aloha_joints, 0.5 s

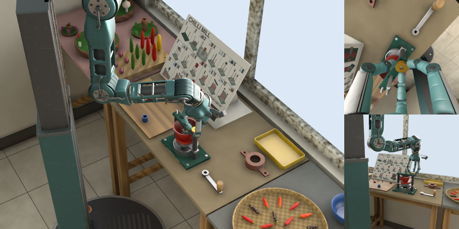R joints 18 -10 112 30 -75 137, 362 -26 167, -3 7 -100, -90 -43 0, 28, tips 0 -23 152, 19 11 152, -19 11 152. Torso joints 826. Base. Camera 38 -1448 1590, 12 72 -68, 99 -17 0
[0.310, -0.175, 1.951, 0.526, -1.306, 2.396, 0.19, 0.000, -0.023, 0.152, 0.019, 0.011, 0.152, -0.019, 0.011, 0.152, 0.826, 0.000, 0.000, 0.000]

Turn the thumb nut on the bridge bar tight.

[0.382, 0.012, 1.740, 0.780, -1.892, 1.558, 0.18, 0.000, -0.020, 0.153, 0.021, 0.013, 0.153, -0.017, 0.010, 0.153, 0.826, 0.000, 0.000, 0.000]
